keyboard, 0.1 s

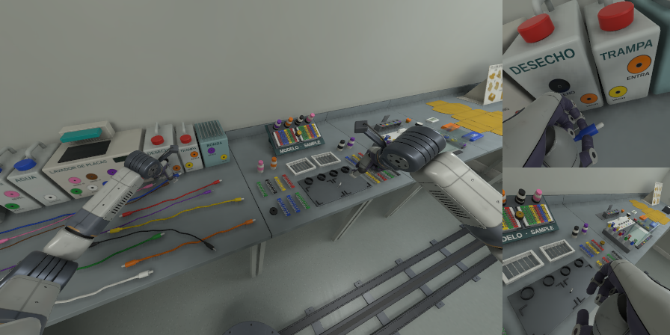R 340 385 397, -22 96 19, 67 0 74, 13, tips 18 27 107, 18 67 107, 6 44 74, -10 40 66, -22 39 60. L -332 534 503, 27 95 12, 58 -6 -81, 0, tips 19 -36 105, 18 -59 107, 7 -45 62, -10 -42 56, -22 -42 51. Base. Head 0 43. Camera 580, 0 68 73, 100 0 0

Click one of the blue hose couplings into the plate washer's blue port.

L> a11 r7 s5 k1 q4 l1 x1
